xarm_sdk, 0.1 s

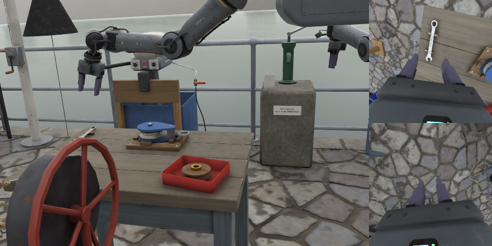R 635 -211 211, 21 2 -98, 88 -45 18, 30. L 256 876 211, 4 26 -96, -14 -95 -27, 60. Base. Camera -1148 354 507, 95 9 -30, 8 -100 -6
right.set_servo_cartesian([635.4, -210.9, 211.1, 169.7, -6.1, 64.0])
right.set_gripper_position(274)
left.set_servo_cartesian([255.5, 876.1, 211.4, -164.5, 0.1, -8.6])
left.set_gripper_position(545)
base.move(0.0, 0.0, 0.0)

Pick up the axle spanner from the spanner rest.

right.set_servo_cartesian([635.4, -211.1, 211.1, 169.7, -6.1, 64.0])
left.set_servo_cartesian([261.5, 894.5, 217.3, -163.1, 0.2, -8.8])
base.move(0.0, -0.1, 0.0)
